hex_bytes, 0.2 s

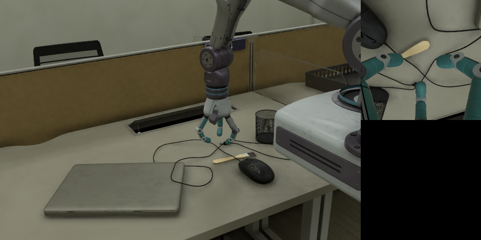R 77 427 872, 0 100 0, -74 0 67, 46, tips 0 -32 116, 25 14 114, -25 14 114. Camera 500, -2 38 92, 100 6 0

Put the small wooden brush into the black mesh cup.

80B80182A8008008008AC8008187F57E27ED7EA81D7ED7E9
